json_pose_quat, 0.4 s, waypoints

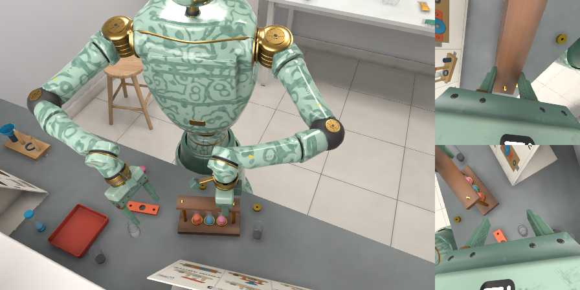R 530 -80 156, 18 44 -88, 93 -37 0, 80. L 468 147 129, 0 1 -100, -100 -8 -1, 43. Base. Camera 989 221 1002, -65 -12 -75, -15 99 -2
{"right": {"position": [0.530, -0.080, 0.156], "rotation": [0.136, -0.804, -0.543, -0.201], "gripper": 0.080}, "left": {"position": [0.468, 0.147, 0.129], "rotation": [0.005, -0.734, 0.679, 0.002], "gripper": 0.043}, "base": [0.000, 0.000, 0.000]}

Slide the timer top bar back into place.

{"right": {"position": [0.579, -0.034, 0.140], "rotation": [0.168, -0.790, -0.532, -0.253]}, "left": {"position": [0.463, 0.146, 0.129], "rotation": [0.005, -0.642, 0.767, 0.002], "gripper": 0.033}}
